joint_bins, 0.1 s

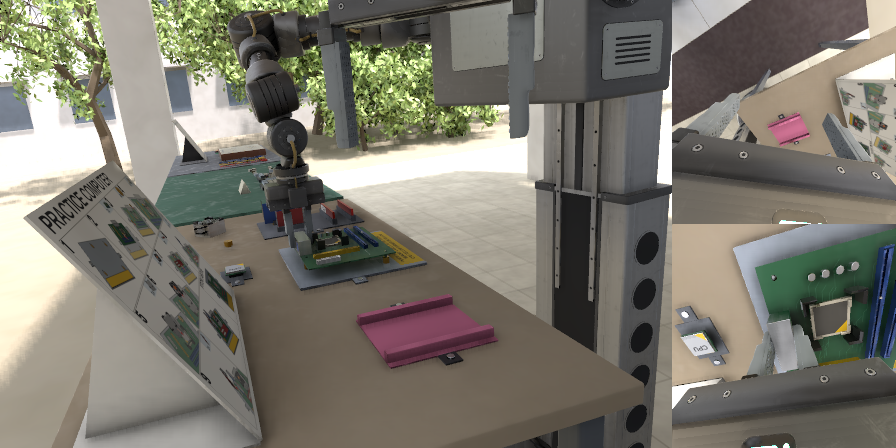R joints 92 32 -124 117 -60 -13 89, 424 -243 50, 0 -1 -100, -99 14 0, 24. L joints 127 44 -127 103 -75 23 8, 511 370 304, 0 0 -100, 69 -73 0, 110. Torso joints 778. Base. Camera 704 664 334, -36 -90 -26, -91 40 -11

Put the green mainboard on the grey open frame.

127 128 128 127 129 127 127 0 128 128 128 128 128 128 128 255 128 128 128 128
